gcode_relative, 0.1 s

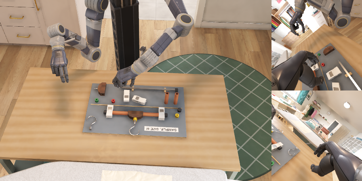R 397 -500 203, 37 -6 -92, 91 -16 38, 34, tips 15 22 124, 23 71 126, 6 71 126, -10 40 66, -22 39 59. L 483 -224 139, -1 -2 -100, 36 93 -2, 50, tips 15 -14 124, 23 -79 125, 7 -79 125, -10 -40 66, -21 -39 60. Base. Camera 1444 -514 1266, -61 22 -76, 34 94 0

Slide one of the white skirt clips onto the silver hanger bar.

T1 G91 G1 X0.0 Y0.0 Z0.0 A0.0 B0.0 C0.0 S33.7
T2 G91 G1 X1.3 Y1.6 Z-1.0 A0.2 B-0.2 C0.1 S50.3
